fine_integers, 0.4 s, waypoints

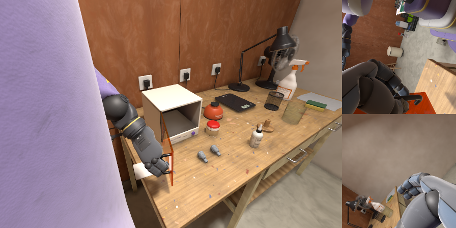R 445 -76 312, 48 88 0, 87 -48 -12, 83, tips 17 -11 104, 26 92 107, 7 92 107. L 299 332 133, 55 -5 -83, 9 100 0, 0, tips 16 -30 105, 26 -45 106, 7 -45 106. Camera 183 78 475, 42 74 -53, 87 -50 0
44544,-7593,31235,-15941,-8188,-14899,8260,1667,-1082,10422,2632,9174,10657,718,9174,10657,29945,33205,13283,1150,25507,-391,0,1551,-3020,10518,2632,-4534,10583,718,-4531,10582

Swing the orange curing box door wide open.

44545,-7592,31229,-15933,-8186,-14909,8260,1666,-1081,10422,2632,9174,10657,718,9174,10657,29921,33566,13356,1065,25481,-269,738,1480,-2537,10516,2632,-4993,10590,718,-4991,10590
